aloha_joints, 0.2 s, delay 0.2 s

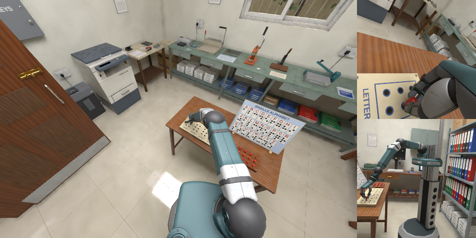R joints -18 79 65 0 0, 718 227 59, 0 0 -100, 95 30 0, 7, tips 15 35 124, 21 58 125, 4 57 125. Torso joints 795. Base. Camera 15 190 962, 62 14 -78, 22 -98 0
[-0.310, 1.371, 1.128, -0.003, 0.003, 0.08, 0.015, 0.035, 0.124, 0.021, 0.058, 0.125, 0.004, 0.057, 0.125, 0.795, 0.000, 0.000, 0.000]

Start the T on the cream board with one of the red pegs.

[-0.310, 1.385, 1.117, -0.006, 0.003, 0.00, 0.017, 0.049, 0.119, 0.020, 0.047, 0.122, 0.005, 0.053, 0.123, 0.795, 0.000, 0.000, -0.001]
